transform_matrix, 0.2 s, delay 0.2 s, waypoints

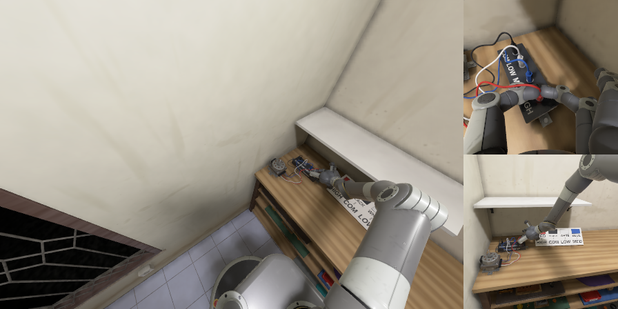R 791 307 69, 46 66 -59, 82 -57 0, 0, tips 0 -13 157, 30 101 173, 0 8 159, -30 102 173. Base. Camera -14 217 954, 38 49 -78, 79 -61 0
matrix: 0.332 0.825 0.457 0.791 0.490 -0.565 0.664 0.307 0.806 0.004 -0.592 0.069; gripper: 0.000; thumb: 0.000 -0.013 0.157; index: 0.030 0.101 0.173; middle: 0.000 0.008 0.159; ring: -0.030 0.102 0.173
base: 0.000 0.000 0.000

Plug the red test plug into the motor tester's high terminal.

matrix: 0.337 0.824 0.456 0.788 0.491 -0.567 0.662 0.305 0.804 0.000 -0.595 0.070; gripper: 0.030; thumb: 0.000 -0.027 0.158; index: 0.030 0.124 0.158; middle: 0.000 0.024 0.160; ring: -0.030 0.124 0.158
